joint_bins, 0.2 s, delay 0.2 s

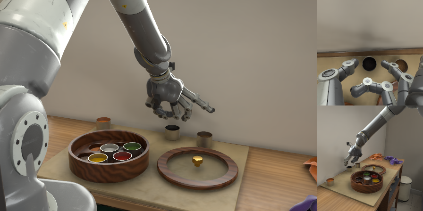R joints 4 48 -8 86 -9 18 98, 817 -146 100, 50 -18 -85, -28 -96 4, 60, tips 0 -43 176, 30 126 155, 0 40 178, -30 -25 119. Torso joints 755. Base. Camera -248 -234 498, 94 12 -33, 14 -99 3

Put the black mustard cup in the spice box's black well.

128 130 128 127 129 126 129 100 128 128 128 128 128 128 128 128 128 128 128 128 128 128 128 128
